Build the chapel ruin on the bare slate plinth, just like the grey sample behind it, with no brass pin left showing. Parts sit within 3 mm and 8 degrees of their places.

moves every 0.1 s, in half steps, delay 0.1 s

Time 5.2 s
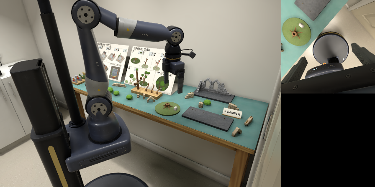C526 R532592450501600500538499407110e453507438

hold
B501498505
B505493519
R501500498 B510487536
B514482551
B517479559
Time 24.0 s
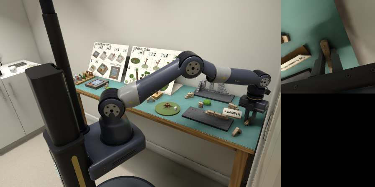C526 R627644448501600500568499427014e547562441

hold
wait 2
R497474500
R496452501502498499500
R487434506502490499500
R474432512500478500500
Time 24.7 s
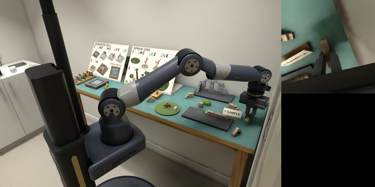C526 R627638448501600500569499428013e545559441

R450440525499456498500
R428458534498436501500
R417472539498428501500
R417484541500426500500
R417490541500426500500
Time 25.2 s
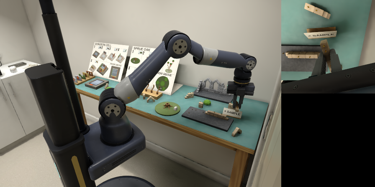C526 R611626457501600500596499471013e533541444

R417496541498426501500
R417502541498424501500
R418506540501426502500
R418510540501426502500
R420516539500428500500
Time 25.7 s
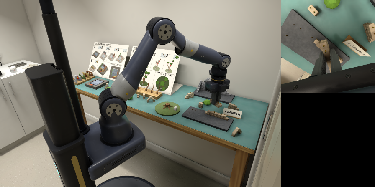C526 R588627469501600500591499541013e519528448

R427526535500436500500
R440532529500446500500
R464536516500466500500
R484532506500486500500
R496520501
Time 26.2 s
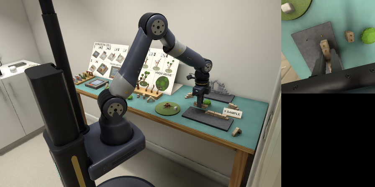C526 R573636476502600500562499578013e512524452

hold
R499500498
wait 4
R502500499
hold
hold
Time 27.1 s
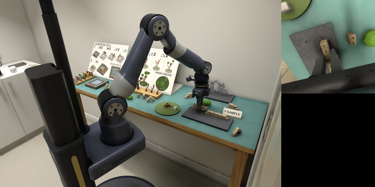C526 R574638476502600500562499579013e513525453

R499498498
hold
R499500498
R500506497
R502508496
R502508496
R502508499
R500510500
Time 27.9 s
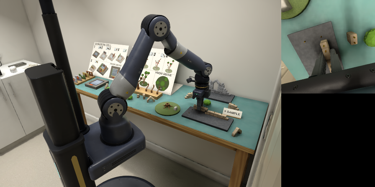C526 R574639476501600500562499579013e514525453

R499510498
R499510498
R499508498
hold
hold
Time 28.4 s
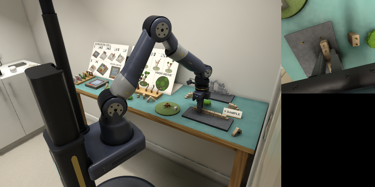C526 R574642476501600500562499579013e516527454

R499498498
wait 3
R500500500500500500517
hold
R499498498
hold
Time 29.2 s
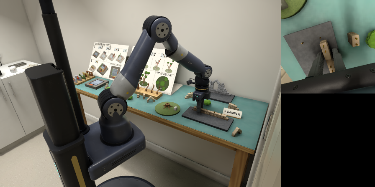C526 R574642476501600500562499579028e516527454

R499494498
R499476498
R507454499500502500500
R534440502500508500500
R565436504500514500500
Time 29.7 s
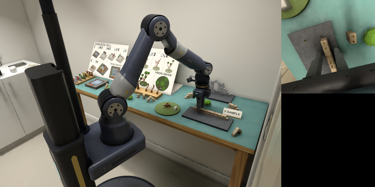C526 R575637476501600500562499578030e514525453

R595452505501520502500
R614476506501524502500
R624498508500526500500
R621510508500526500500
R610524507502524499500
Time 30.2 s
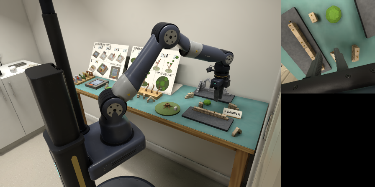C526 R601627477501600500576500565030e527536454

R593534506500520497500
R562536504500514497500
R531532502
R513518499502502499500
hold
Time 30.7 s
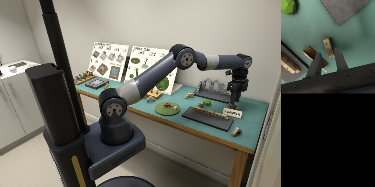C526 R622634478501600500585499552030e542559456

hold
hold
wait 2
R499504498
R499508498
R497510500
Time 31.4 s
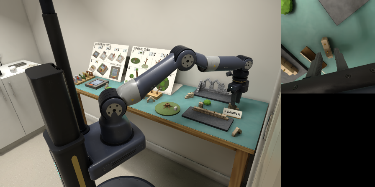C526 R623636478501600500585499552030e543559456

R497510500
R499510498
R499510498
R499510498
R497510500
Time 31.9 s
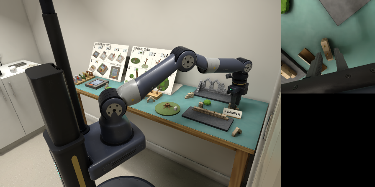C526 R623639478501600500585499552030e543561456

R499510498
R499510498
R499508498
hold
hold
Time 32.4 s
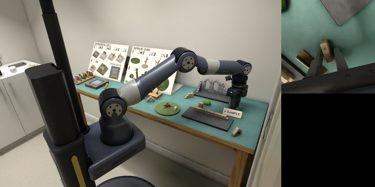C526 R623642478501600500585499552030e543562456

R498498501500500500470
hold
hold
hold
hold
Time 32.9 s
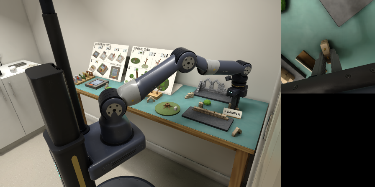C526 R623642479501600500585499552014e544562456

hold
R499476498
R495450497500502500500
R475424498500514500500
R449414500500528500500
R422426499500542500500
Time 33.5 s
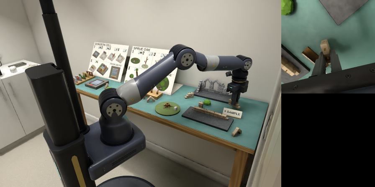C526 R620633478501600500588499548013e541556456

R404448497498554501500
R397466498498558501500
R391478497501560502500
R391492497501562502500
R391500497501562502500
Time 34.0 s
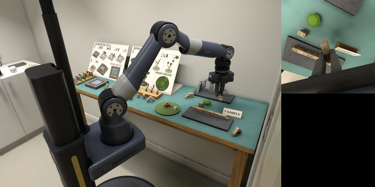C526 R595620478502600500600498501013e521530453

R391512497500562503500
R395522496498558501500
R405540498500552500500
R424552498501544502500
R453552498501528502500
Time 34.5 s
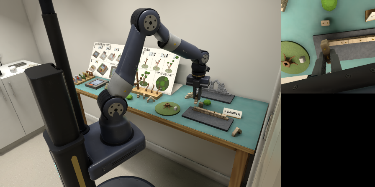C526 R567626478502600500586499449013e504519451

R483542499
R496526498500502500500
hold
hold
hold
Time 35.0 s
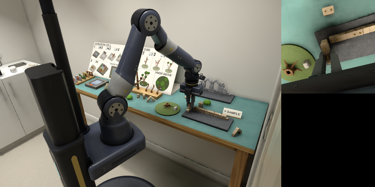C526 R561635478501600500578499438013e505519452

R502500499
R503504497
R505508496
R503510497
R500510497
R500508497
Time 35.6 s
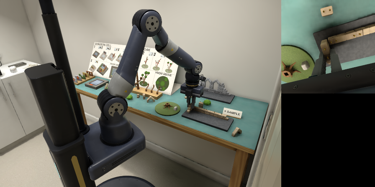C526 R562637478501600500579499438013e506520453

R500508497
R499510498
R499508498
R500504500
hold
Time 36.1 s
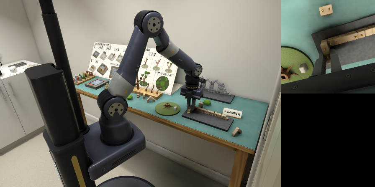C526 R562640477501600500578499438013e508521453

hold
R500500500500500500517
hold
hold
hold
R499492498
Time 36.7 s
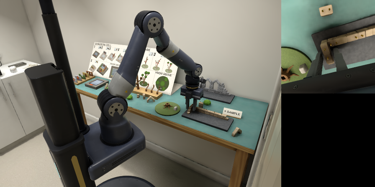C526 R562640478501600500578499438030e508521453

R499474498
R491452505
R469438522
R442436540500498500500
R420448557
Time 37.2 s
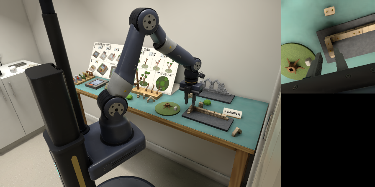C526 R559631480501600500578499438030e501518452

R405460568
R400472572501498502500
R399478573
R399484573501498502500
R400486574500498500500
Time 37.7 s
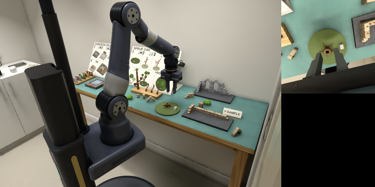C526 R535621498501600500579499439030e485512453

R399490573
R397492574501498502500
R400494574501496502500
R399498576
R399500576500498503500
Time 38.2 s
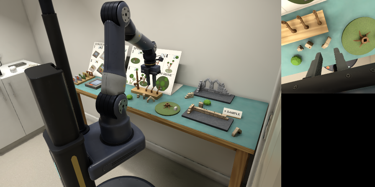C526 R508618519502600500581499441030e475511457

R397502574
R399502573501498502500
R399504576
R399508576501498502500
R399510576501498502500
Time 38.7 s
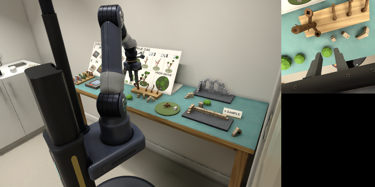C526 R480618540501600500582499442030e469515469

R400512574501498502500
R399516576501498502500
R400518574501498502500
R402520573501498502500
R402526573501498502500
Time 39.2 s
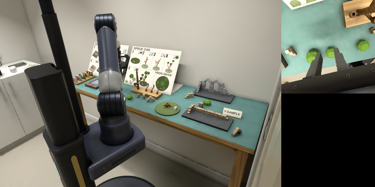C526 R453622561501600500583499444030e458524486

R403534569501498502500
R415542561501498502500
R433548551
R460544530
R482534513
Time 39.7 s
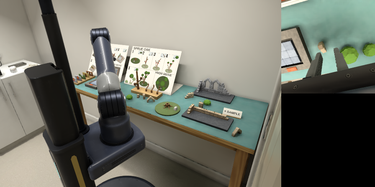C526 R429631579501600500584500445030e446542502

R495518504
hold
hold
R502498499
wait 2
R502498499
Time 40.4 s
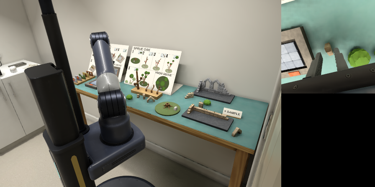C526 R426636581500600501584500445030e445545505

hold
R502498499
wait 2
R502498499500498500500
R502502496500494500500
R502504493500492500500
R500506494
R500508497500498500500
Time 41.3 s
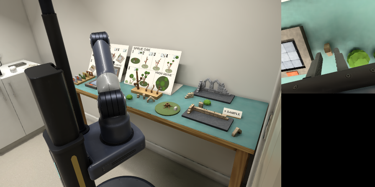C526 R427637580500600501586500448030e445545505

R502510499
R502510499
R502510499
R500510497
R500510497
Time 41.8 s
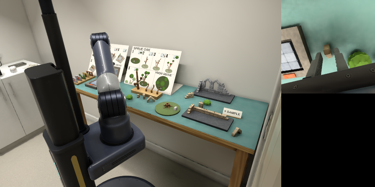C526 R427640580500600501586500449030e445546506

R500510497
R502512499
R500510500
R500506500
hold
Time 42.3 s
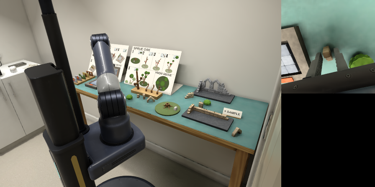C526 R427643580500600500586500449030e445548507

R500498497500500500470
hold
hold
hold
hold
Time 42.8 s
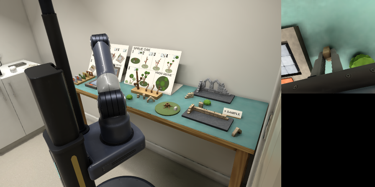C526 R427643580500600500586500449014e444548507

hold
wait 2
R502476499
R505452496
R512432484
R526426466
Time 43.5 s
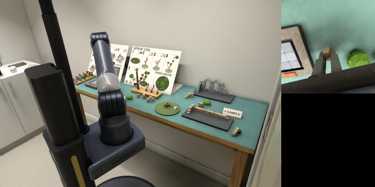C526 R427637580500600500586500449013e445545505

R551434439500502500500
R571448417
R581460407500502500500
R585470406499504498500
R590478405
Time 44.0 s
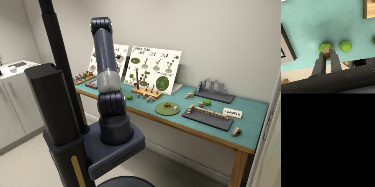C526 R444622560500600501585501448013e454527488

R591482409499502498500
R594484413500504500500
R596486413
R599488413499502498500
R600492417499504498500
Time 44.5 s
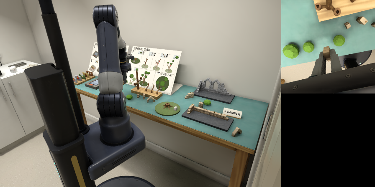C526 R468618536500600501584501445013e464514467

R604494419
R606494423499502498500
R608496426499502498500
R608500429499504498500
R612502428
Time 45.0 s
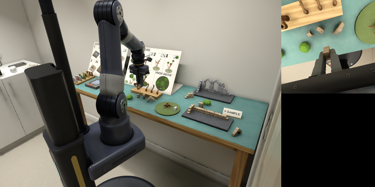C526 R496617515500600501582501443013e470509452

R615502431499502498500
R615504437499504498500
R617506440
R617510442499502498500
R620512445499502498500
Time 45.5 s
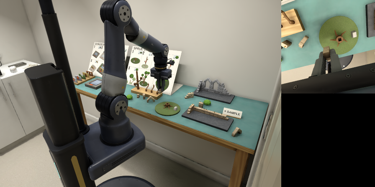C526 R526618497500600501580500441013e478510449

R621514447499504498500
R621518450
R611526456499502498500
R600532463499502498500
R571532475
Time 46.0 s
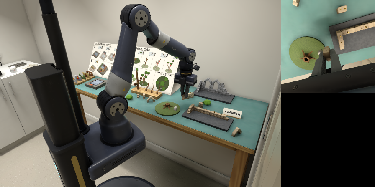C526 R557624483500600500579500438013e495515451

R543530486
R519518494
R506506498
hold
hold
hold
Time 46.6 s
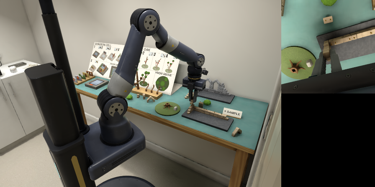C526 R565629480501600499579499438013e504519452

hold
R497500500
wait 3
R499502498
R499504498
R499506498
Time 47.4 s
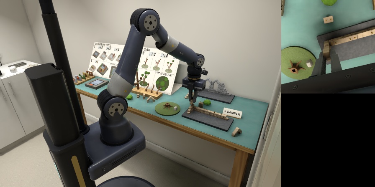C526 R564629481501600499579499438013e504519453

R499508498
R499510498
R500508500
R500508500
R499508498
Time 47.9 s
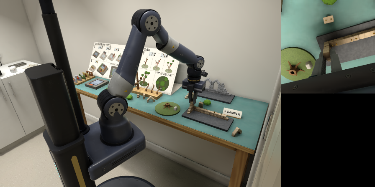C526 R565631481501600499579499438013e505520453

R499506498
hold
hold
R499500498
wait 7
R499500498500500500517
hold
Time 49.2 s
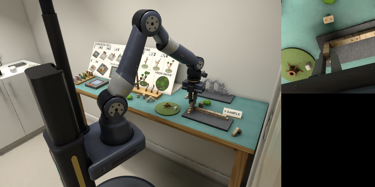C526 R564632481501600500579499438013e506520453

hold
R500498500
R500492500
R500474500
R497456500
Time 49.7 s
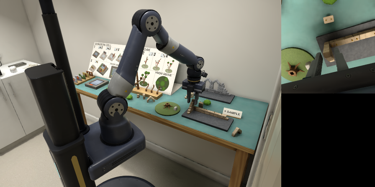C526 R564631481501600500579499438030e506520453

R485450508500496500500
R467454521500490500500
R438468541500480500500
R412482561500470500500
R399494570500466500500
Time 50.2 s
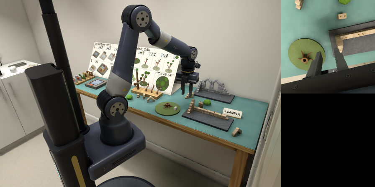C526 R555621488501600500585499447030e496515452

R398502569501466502500
R398506568501466502500
R396510570501464502500
R398514571501464502500
R398518571501466502500
